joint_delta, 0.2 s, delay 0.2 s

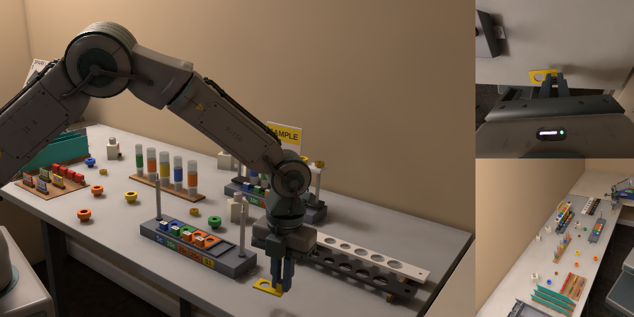R joints 43 42 11 88 -9 50 -50, 528 -336 68, 1 0 -100, 36 -93 0, 11. Torso joints 541. Base. Camera -10 -868 582, 59 74 -33, 78 -62 2

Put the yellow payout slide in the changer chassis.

R411375442541567578794495 B500500500
